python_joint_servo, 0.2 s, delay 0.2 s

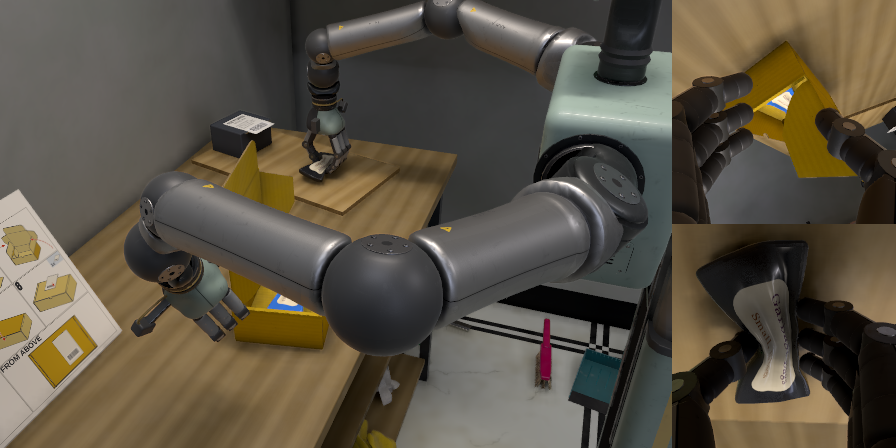R joints 103 33 -132 54 -67 29 -61, 657 -412 43, -1 0 -100, -99 11 1, 28, tips 0 -28 146, 23 18 147, 0 18 147, -23 18 147. L joints 120 65 -122 96 -57 37 -79, 558 304 172, 11 -57 -82, 85 -37 37, 45, tips 0 32 145, 23 -30 147, 0 -30 147, -23 -30 147. Torso joints 687. Base. Camera 108 959 799, 30 -79 -54, -94 -35 -2
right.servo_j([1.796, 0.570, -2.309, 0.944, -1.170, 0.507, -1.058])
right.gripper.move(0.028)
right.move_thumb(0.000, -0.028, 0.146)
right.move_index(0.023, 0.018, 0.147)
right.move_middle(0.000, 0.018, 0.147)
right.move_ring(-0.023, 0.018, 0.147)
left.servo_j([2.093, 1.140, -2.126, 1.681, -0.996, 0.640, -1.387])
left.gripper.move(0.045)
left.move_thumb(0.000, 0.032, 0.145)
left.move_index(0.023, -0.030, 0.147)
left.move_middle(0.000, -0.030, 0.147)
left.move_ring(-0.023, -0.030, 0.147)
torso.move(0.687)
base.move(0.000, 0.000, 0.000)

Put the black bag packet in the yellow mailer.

right.servo_j([1.834, 0.567, -2.313, 0.946, -1.206, 0.525, -1.073])
right.gripper.move(0.013)
right.move_thumb(0.000, -0.025, 0.145)
right.move_index(0.023, 0.016, 0.146)
right.move_middle(0.000, 0.016, 0.147)
right.move_ring(-0.023, 0.014, 0.146)
left.servo_j([2.092, 1.140, -2.126, 1.680, -0.995, 0.640, -1.387])
